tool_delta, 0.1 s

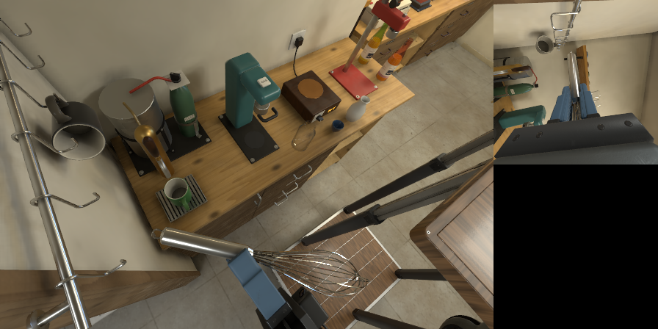R 17 308 11, -62 -21 76, 7 -98 -21, 19. Camera 1749, 7 90 43, 100 -8 0

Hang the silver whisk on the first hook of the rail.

R518506497497500497482
